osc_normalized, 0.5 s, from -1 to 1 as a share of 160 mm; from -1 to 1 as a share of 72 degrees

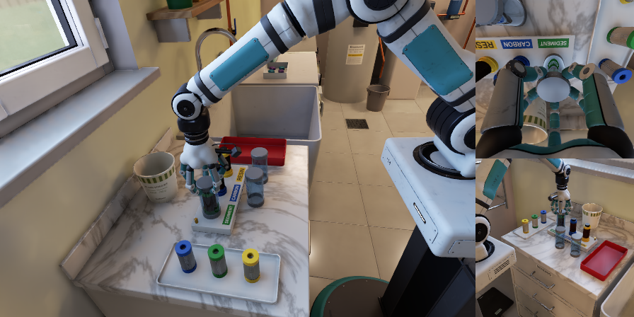R 662 -2 151, 0 0 -100, 88 48 0, 49, tips 0 -34 145, 30 -9 146, 18 25 146, -19 26 146, -34 -10 145. Base. Camera 479 556 650, 12 -80 -59, -99 -9 -8

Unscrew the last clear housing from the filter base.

[-0.001, -0.002, 0.004, 0.000, 0.000, 0.788, 0.56, 0.000, 0.000, 0.000, 0.000, 0.000, 0.000, 0.000, 0.000, 0.000, 0.000, 0.000, 0.000, 0.000, 0.000, 0.000, 0.000, 0.000, 0.000]
